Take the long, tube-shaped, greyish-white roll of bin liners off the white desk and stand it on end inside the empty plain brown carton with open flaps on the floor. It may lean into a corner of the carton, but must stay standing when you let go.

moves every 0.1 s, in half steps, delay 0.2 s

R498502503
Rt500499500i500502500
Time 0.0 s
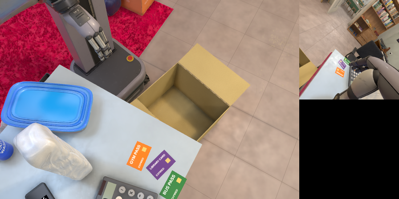C567 R465640353499600499574500433080t513490603i518589604m503590605r489590602e379632365

Rt500493497i500508496m500505498r500502499
Rt499487493i500512493m500512493r500508496
Rt500482488i500518488m500514491r500512493
Rt499486489i500517487m500513490r500518487
Rt501491493m500510492r500513490
Rm500507494r500509492
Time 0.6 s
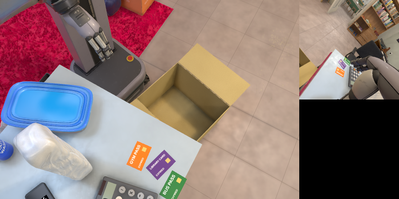C567 R465640353499600500574500433080t512478597i518598600m503600600r489597599e379632365

Rt501498497
Rt500500499i500499501m500500501r500499501
R498494503499500502500t500504503i500495504m500496504r500496504
R498486499496500502500t500505504m500495504
R497470489494502506500t500504504i500494504m500494504r500495504
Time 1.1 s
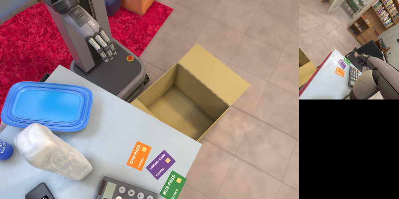C567 R465640353499600500574500433080t513469590i518610590m503610591r489610588e379632365

R497452477490504510500i500496503r500496503
R495438460484506516500t500501501
R493428443477508524500t500502501
R491430431474508529500t500501500
R490436425472510533500t500507504i500495503m500497502
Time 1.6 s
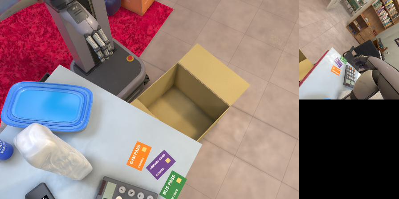C567 R465633349494600495573501431080t513474594i518603596m503603597r489604594e381627365

R489448422470510533500t500501500i500499500m500499500
R488458420470510533500t500506504i500496502m500498501
R489468418469510535500t500498499i500503499m500502500
R488476415469510535500m500502500
R488484411467510534500
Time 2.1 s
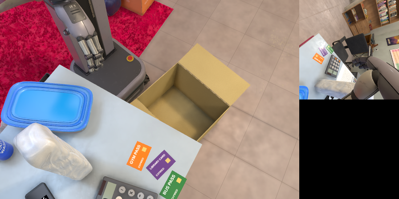C567 R462621333473594478568502427080t513478596i518600597m503601598r489603594e389615365

R488490408468510532500
R487496401470510533500
R485502393470510533500
R484504394473508528500
R483506403478506522500
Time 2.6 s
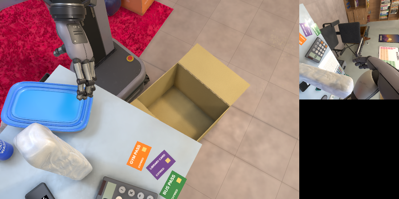C567 R460617313451579463562502422080t513476596i518603596m503603598r489603594e395610365

R486506423485504514500
R488504445
R492502470
R493502487
hold
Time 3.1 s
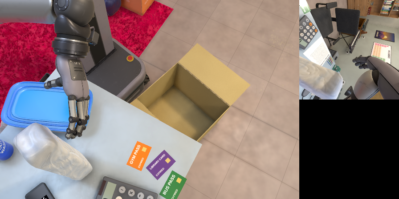C567 R457618294438565456558500419080t513476596i518603596m503603598r489603594e400609364

hold
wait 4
R496500507
R497500510
hold
hold
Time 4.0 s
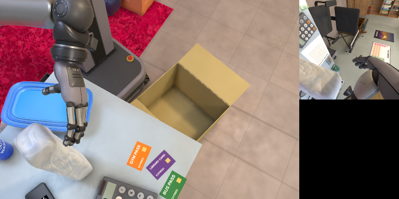C567 R456618292438564455558500419080t513476596i518603596m503603598r489603594e400609363

R496500507
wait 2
R491506504500498500500t500504503i500492505m500494504r500495504
R486514501500496500500t500505503
R474526492499488502500i500492505m500494504r500494504e499504497
R462538486501482503500i500492504m500494503r500493504e484490512
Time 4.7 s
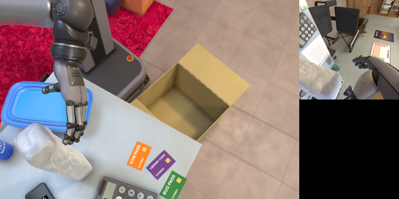C567 R456618292438564455558500419080t513477596i518601597m503602598r489603595e400609363

R453548478502478501500i500492504m500494503r500493503e476478523
R446554474502482501500t500502501i500493503m500494503r500494503e480470528
R449552473501488498500t500503502m500495502r500495502e492476518
R455544474t500504502i500497501m500495501r500496501e505484507
R464534482t500504502i500495500m500495500r500496501e517490498
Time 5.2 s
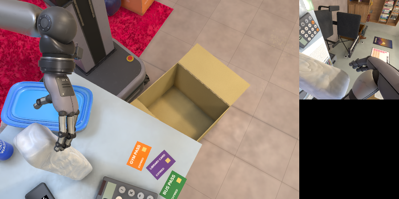C567 R450625288443564449567500426080t513482599i518588604m503592604r490592601e391609367

R474524490t500505503i500496500m500495500r500494500
R483514497i500496500m500495500r500494500
Rt500505502i500495500m500494500r500495500
Rt500505502i500495500m500494500r500495500
Ri500495500m500495500r500494500
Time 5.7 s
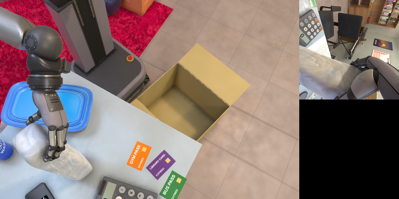C567 R444631284445564447569500428080t513488603i517582605m503584605r490584602e387609369

Rt500508501i500495500m500495500r500495500
Rt500502500i501500500m500495500r500495500
Rt500499500m500495500r500495500
Rt499504501i500497500m500499500r500494500
Rt500514502i500493500m500499500r500496500
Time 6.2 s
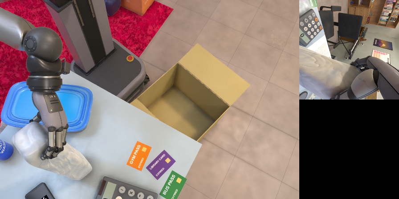C567 R444632283445564447569500428070t513494604i517577605m503577605r490577602e387609369

Rt500523502i499489500m500497500r500498500
Rt501524502i499488501m500495500r500497500
Rt501522501i499487500m500493499
Ri500486500
hold
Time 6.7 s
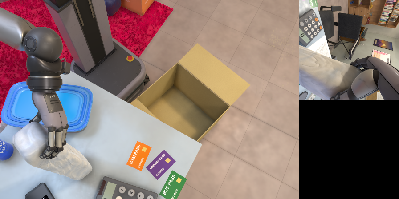C567 R444632284445564447569500428067t513497605i517577605m503576605r489574602e387609369

Rm500494500r500496500
hold
R494498506
R496488507e541474496
R500474512e548462500
R515450522e560442511
R535432540t499522501e576424520
R561432562499498502500e589416530
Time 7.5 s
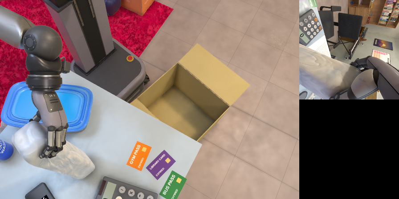C567 R445630284444564447569500428067t514496605i518576605m503575605r489573602e388608370

R584442582500496500500e595422531
R599462597498492499500e590436528
R605482607498486499500e584450522
R603498611500482500500t498522501e577460518
R601506614500478500500
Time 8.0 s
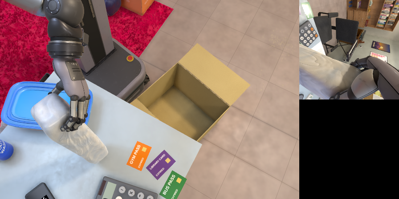C567 R459619296446564446571500430067t514496605i518576605m503575605r489573602e397594377

R598506620502476501500
R596506623502472501500e561490493
R592506626500470500500e556508474
R590506625500470500500e558520459
R589508624501468498500e564524456
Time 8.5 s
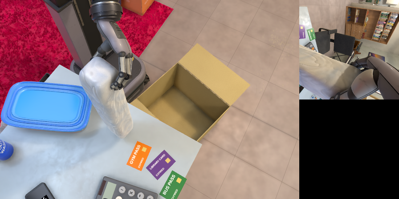C567 R480619318455564438581501442067t513496605i518576605m503575605r489573602e404587383

R586512624501468498500e571514469
R586524624500466500500
R584536623500464500500
R583554618500464500500
R578570611500464500500
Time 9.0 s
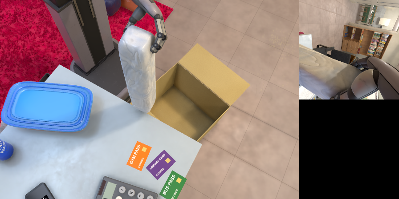C567 R499622342470564429592500461067t513496605i518576605m503575605r489573602e411589378

R574586601502464501500
R568600596503464499500t497522501i500487500
R562612586503464499500
R555620577501464498500
R552626571500466500500e599540480
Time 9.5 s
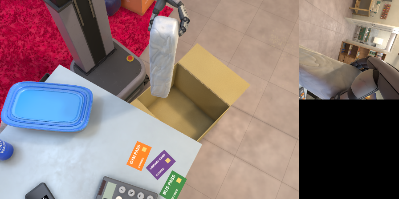C567 R515637361488564424599501484067t512496605i518576605m503575605r489573602e423587380

R549630567500468500500e603550480
R548632566502470501500e608560480
R548632566502470501500t500522501r501496500e610568484
R546632565500474500500e610576489
R547632563500476500500
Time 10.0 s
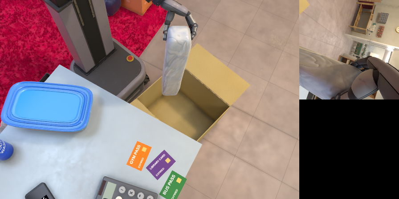C567 R526662374505564423600501507067t512496605i518576605m503575605r489574602e439592378

R544634560500478500500
R544636557501482498500
R539640552501486498500e597612507
R534642549e592622513
R529646542e583628519
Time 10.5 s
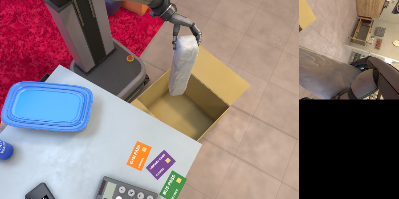C567 R536689385516564425598500521067t512496605i518576605m503575605r490574602e459606379

R525648537e571632524
R519650531500500500500e561636530
R513650526t501522501i499487500e546638528
R508652518
R505652512
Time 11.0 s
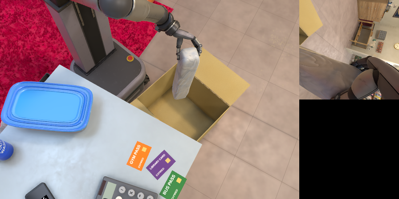C567 R543718392518564425597500523067t512496605i518576605m503575605r490574602e475629383

R500652509
R497652505e499642538
R497648505e487644543
R495642504e472648542
R494616503e468626540
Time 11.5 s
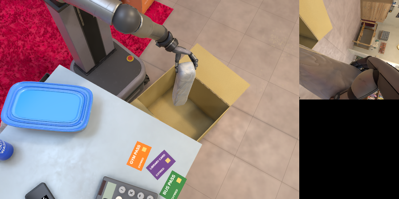C567 R544748394518564425597500523067t514496605i518576605m503575605r490573602e480654390

R492586502e470596536
R495550502
hold
Rt498522501m501494499r500497500
hold
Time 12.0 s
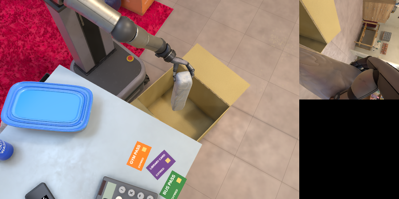C567 R544767394518564425597500524067t514496605i518576605m503575605r490573602e476675397

hold
hold
hold
R496498500
R497498498
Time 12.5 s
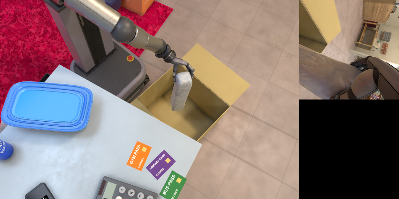C567 R544768394518564426597500524067t513496605i518576605m504575605r490573602e475677397

R498498496
R497498498
hold
hold
hold
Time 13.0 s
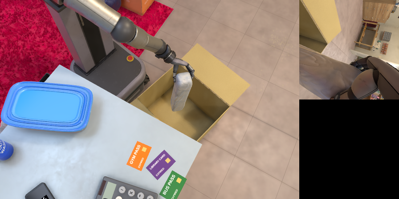C567 R544768394518564426597500524067t513496605i518576605m504575605r490573602e475676397

hold
R496506502e497518505
R496518502e497530505
R496532502e497544505
R497546501e498556508
R497558501e497568510
